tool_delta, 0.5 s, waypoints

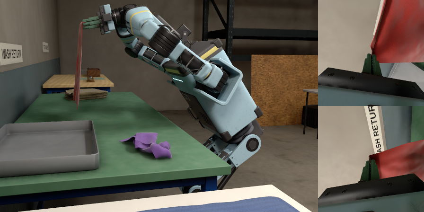R -383 -133 1656, -95 21 -22, 20 98 4, 3. L -327 -132 1427, -96 21 -21, 20 98 4, 3. Base. Camera 339, 0 17 99, 100 -1 0

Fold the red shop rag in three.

R498499496501500500498 L497499496500500500501 B498502500
